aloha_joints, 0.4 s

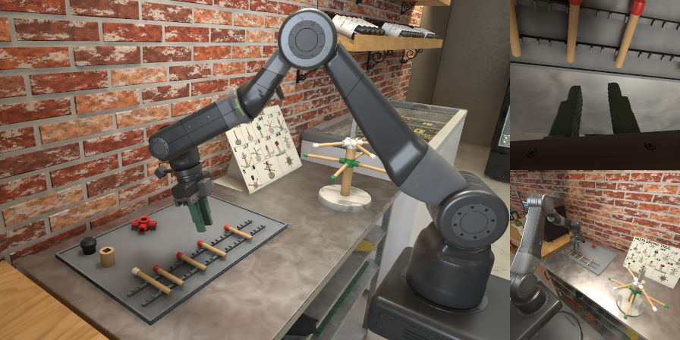R joints -24 55 66 1 76 9, 581 168 126, -27 -10 -96, 25 -97 3, 26. Torso joints 539. Base. Camera 18 759 577, 54 -76 -35, -81 -59 5
[-0.423, 0.956, 1.148, 0.018, 1.329, 0.164, 0.23, 0.539, 0.000, 0.000, 0.000]

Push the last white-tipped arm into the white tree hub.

[-0.549, 1.068, 1.009, 0.095, 1.273, 0.420, 0.23, 0.539, 0.000, 0.000, 0.000]
